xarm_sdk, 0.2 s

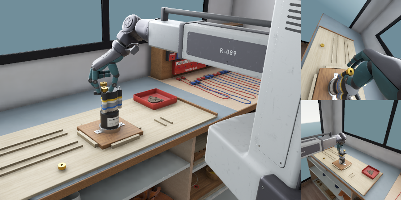R 593 347 200, 0 -2 -100, 15 99 -2, 27, tips 15 27 122, 24 68 123, 6 69 123, -8 30 76, -18 32 68. Base. Camera -399 533 572, 87 -31 -38, -32 -95 3
arm.set_servo_cartesian([592.7, 346.9, 199.6, -178.8, 0.1, 171.3])
arm.set_gripper_position(245)
arm.move_thumb(15.3, 26.8, 121.6)
arm.move_index(24.0, 68.2, 122.6)
arm.move_middle(6.4, 69.0, 122.6)
arm.move_ring(-8.3, 30.4, 76.1)
arm.move_little(-18.2, 31.5, 67.8)
base.move(0.0, 0.0, 0.0)

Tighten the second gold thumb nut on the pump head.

arm.set_servo_cartesian([593.6, 345.9, 200.1, -179.1, -0.1, 202.3])
arm.set_gripper_position(252)
arm.move_thumb(15.4, 26.5, 121.7)
arm.move_index(24.0, 68.5, 122.6)
arm.move_middle(6.4, 68.5, 122.6)
arm.move_ring(-8.4, 31.3, 78.1)
arm.move_little(-18.1, 32.0, 69.0)
base.move(0.0, -0.2, 0.0)
